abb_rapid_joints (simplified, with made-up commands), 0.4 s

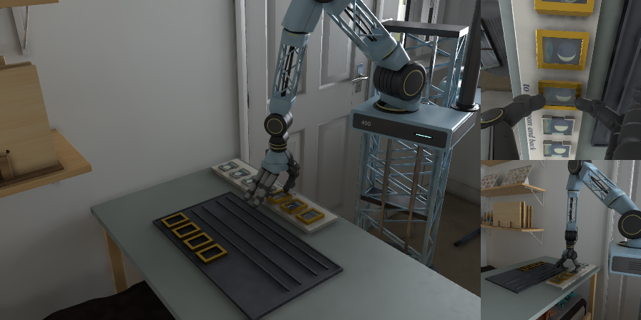R joints 23 41 -11 132 42 10 -58, 445 -250 44, 0 -1 -100, 97 -26 0, 49, tips 0 -38 162, 30 124 158, 0 34 161, -30 120 161. Torso joints 577. Base. Camera 1634 594 882, -68 -59 -43, -64 77 -3
MoveAbsJ [22.9,40.6,-10.9,132.2,41.6,10.2,-57.5], v10, fine, tool0;
g_MoveTo 48.6;
Set_thumb [0.0,-38.1,161.9];
Set_index [30.3,123.9,157.7];
Set_middle [0.0,33.8,161.2];
Set_ring [-30.3,119.7,161.4];
Set_torso [577.1];
Set_base [0.0,0.0,0.0];

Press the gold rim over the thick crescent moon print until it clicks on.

MoveAbsJ [25.1,42.8,-8.5,131.6,42.1,8.0,-58.3], v30, fine, tool0;
g_MoveTo 50.7;
Set_thumb [0.0,-37.9,159.3];
Set_index [30.3,124.0,156.7];
Set_middle [0.0,36.0,161.8];
Set_ring [-30.3,124.0,158.0];
Set_base [-0.1,0.0,0.0];
